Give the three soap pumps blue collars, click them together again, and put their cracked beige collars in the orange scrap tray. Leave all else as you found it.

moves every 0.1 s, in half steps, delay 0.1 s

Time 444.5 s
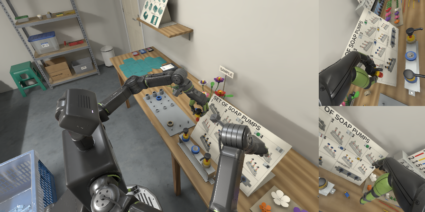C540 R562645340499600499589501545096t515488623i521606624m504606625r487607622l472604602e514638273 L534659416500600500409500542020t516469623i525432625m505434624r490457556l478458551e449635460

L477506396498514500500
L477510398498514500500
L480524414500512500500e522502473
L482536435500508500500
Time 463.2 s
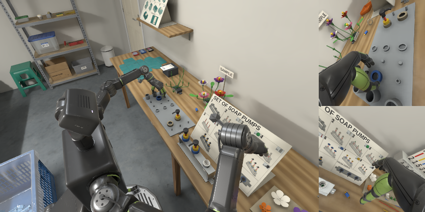C540 R562645341499600499589501545096t515488623i521606624m504606625r487607622l472604602e514638273 L478699517500600500408500539051t515486624i523420626m506420625r490460566l479461559e399655484

L499518512
L498520504
L498518498
L498514498
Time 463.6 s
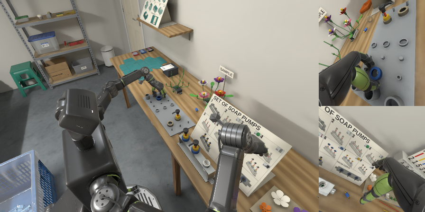C540 R562645341499600499589501545096t515488623i521606624m504606625r487607622l472604602e514638273 L478703520500600500408500539051t515486624i523420626m506420625r490460566l479461559e401657483

L500508498
L500504498
hold
hold
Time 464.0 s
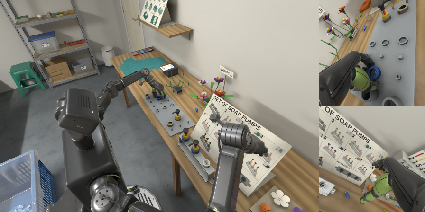C540 R562645341499600499589501545096t515488623i521606624m504606625r487607622l472604602e514638273 L478706520500600500408500539051t515486624i523420626m506420625r490460566l479461559e402658483

hold
Lt500497500i500502500m500502500
L498496496t501491499i500505499m500505499r500500498l500499499
Lt500490500i500511500m500511500r500500501l500500501
Lt500490500i500512500m500512500r500500501l500500501
Lt500495500i500503500m500502500r500500501l501500500
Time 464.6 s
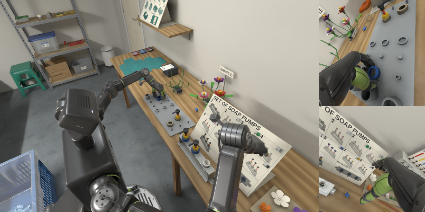C540 R562645341499600499589501545096t515488623i521606624m504606625r487607622l472604602e514638273 L478706519500600500408500539037t515479624i524427626m506427625r490460566l479461559e401658483

Lt501485497i499504499m500503498r500500497l501500497
Lt502476493i499506497m500506496
L498496498t502479494i499508498m500508497r500500497
L498480498t502478494i499513497m500513497r500500497l500500497
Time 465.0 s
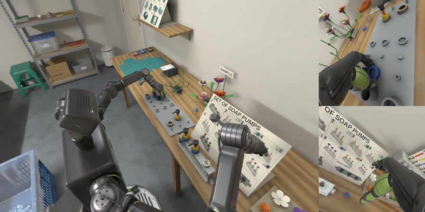C540 R562645341499600499589501545096t515488623i521606624m504606625r487607622l472604602e514638273 L478706519499600500408500539034t515476624i524426625m506426625r490460563l479461557e401658483

L500456498i499514497
L503428492r500500497e500468502
L505408480r500500497l501499498
L515410457
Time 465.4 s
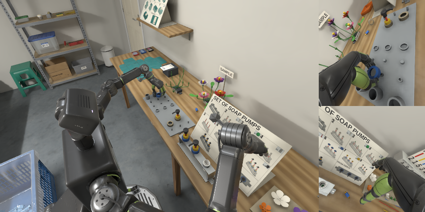C540 R562645341499600499589501545096t515488623i521606624m504606625r487607622l472604602e514638273 L478695518500600500408500539034t516476624i524427625m506427625r490460560l479461555e401655484

L525428430500502500500i498512498m500512496r500499497l500499498
L532452410500504500500
L537470402
L537478398498504500500r499499499l500499499
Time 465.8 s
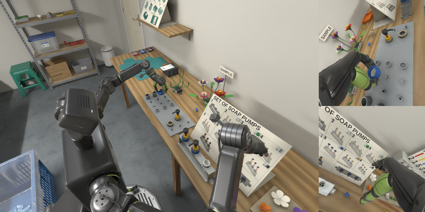C540 R562645341499600499589501545096t515488623i521606624m504606625r487607622l472604602e514638273 L484682503500600500409499541034t516476624i524427625m506428625r490459557l479460552e399650484

L537480398e508492501
L537480398500504500500e516490497
L539480396500504498500r500499499l500499499e524490498
L537480396498504500500
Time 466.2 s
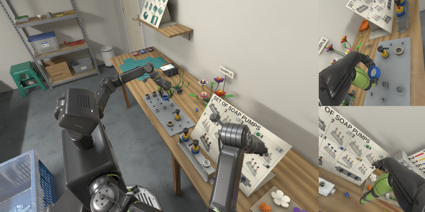C540 R562645341499600499589501545096t515488623i521606624m504606625r487607622l472604602e514638273 L492678481499600500410499543034t516477624i524427625m506428625r490459557l478459551e400649484

L537478398498504500500
L537480398500504500500
L537480398500504498500
L537480398498504498500e553486488
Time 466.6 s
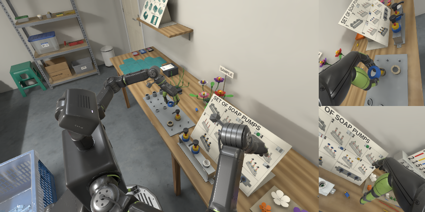C540 R562645340499600499589501545096t515488623i521606624m504606625r487607622l472604602e514638273 L501674459499600500411499545034t516477624i524427625m506428625r490458556l478458551e409647483

L537480398498504500500e557482484
L537480398500504500500e564478478
L537480398
L537482400500504500500
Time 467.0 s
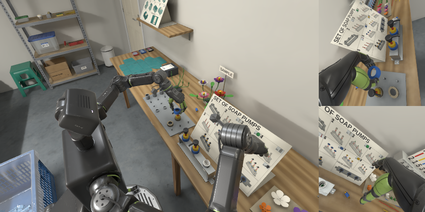C540 R562645340499600499589501545096t515488623i521606624m504606625r487607622l472604602e514638273 L509670437500600500412500548034t516477624i524427625m506428625r490458556l478458551e421643479

L537480400
L537480400500504500500
L535480400500504498500e565476454
L535480400500504498500e568476446
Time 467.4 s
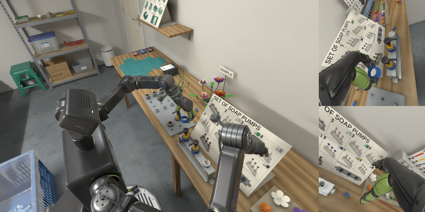C540 R562645340499600499589501545096t515488623i521606624m504606625r487607622l472604602e514638273 L518666416499600500414499550034t516476624i524427625m506428625r490458556l478458551e436639471

L535480400e566476440
L537480400498504500500e565478434
L537482400e561476428
L537482400500504498500
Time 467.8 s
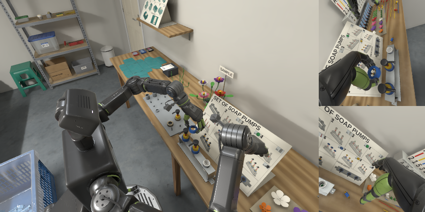C540 R562645340499600499589501545096t515488623i521606624m504606625r487607622l472604602e514638273 L526662394499600500415499553034t516477624i524427625m506428625r490458556l478458551e451634458

L535488402
L532502406500504498500
L530520416
L522538437498502498500
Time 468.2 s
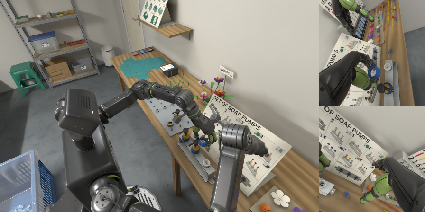C540 R562645340499600499589501545096t515488623i521606624m504606625r487607622l472604602e514638273 L534662373499600500416499555034t516477624i524427625m506428625r490458556l478458551e462631441

L513550459
L508556476e513524483
L503558486e507516492
L500550494e504516498
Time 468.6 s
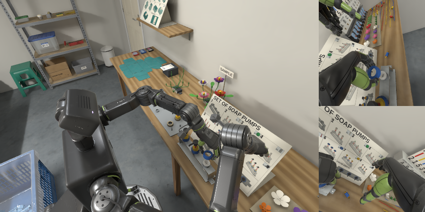C540 R562645340499600499589501545096t515488623i521606624m504606625r487607622l472604602e514638273 L538673364500600500417500555034t516477624i524427625m506428625r490458556l478458551e467636433

L498538498e504514498
L496522500
L496508502
L498500502500500500500
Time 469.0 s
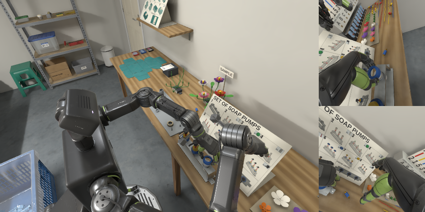C540 R562645340499600499589501545096t515488623i521606624m504606625r487607622l472604602e514638273 L538681363500600500417500555034t516477624i524427625m506428625r490458556l478458551e467638434

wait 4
L496498502
hold
hold
hold
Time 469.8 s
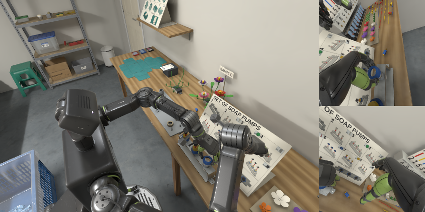C540 R562645340499600499589501545096t515488623i521606624m504606625r487607622l472604602e514638273 L538681363500600500417500555034t516477624i524427625m506428625r490458556l478458551e467638434

L496508504
L494518506
L494520506
L496514502
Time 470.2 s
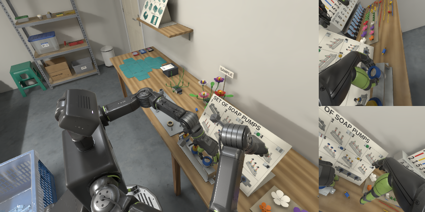C540 R562645340499600499589501545096t515488623i521606624m504606625r487607622l472604602e514638273 L538683364500600500417500555034t516477624i524427625m506428625r490458556l478458551e467640435

L498508500
L498508500
L498508502
L498506502
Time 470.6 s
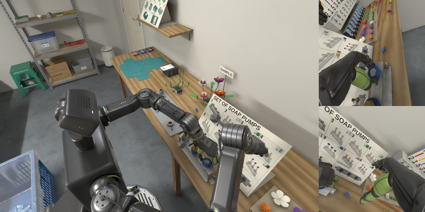C540 R562645340499600499589501545096t515488623i521606624m504606625r487607622l472604602e514638273 L538686364500600500417500555034t516477624i524427625m506428625r490458556l478458551e467641435

L498506504
hold
hold
L496498502
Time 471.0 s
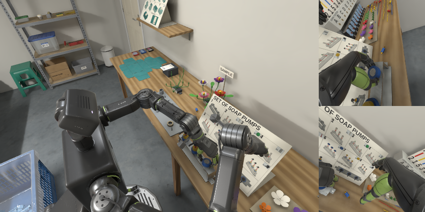C540 R562645340499600499589501545096t515488623i521606624m504606625r487607622l472604602e514638273 L537687364500600499417501555034t516476624i524427625m506428625r490458556l478458551e467642435

L496492500
L496494500
L496498500
L496500502
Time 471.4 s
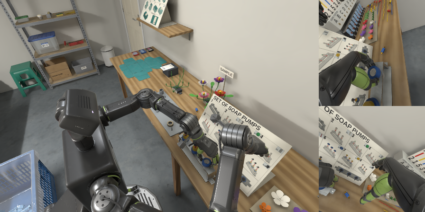C540 R562645340499600499589501545096t515488623i521606624m504606625r487607622l472604602e514638273 L537686364500600500417500555034t516477624i524427625m506428625r490458556l478458551e467641435

L498502502
L498502502
L498504500
hold
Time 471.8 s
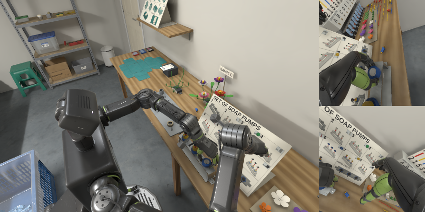C540 R562645340499600499589501545096t515488623i521606624m504606625r487607622l472604602e514638273 L537687364500600500417500555034t516477624i524427625m506428625r490458556l478458551e467642435

hold
hold
L496502502
L496508502t502483496i498510498m500509497r500499500
Lt500494499i499503499m500503499
